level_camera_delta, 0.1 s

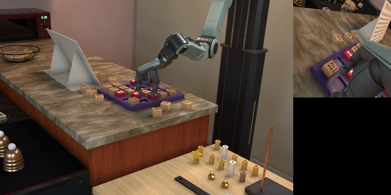R 18 508 1509, -1 100 1, -86 -2 50, 26, tips 19 25 149, 19 88 150, 8 52 88, -13 48 79. Base. Camera 585, 1 33 94, 100 -4 0

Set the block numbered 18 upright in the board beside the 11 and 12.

R535502501500472499501t500500500i499500500m500500502r500500500 B500500500
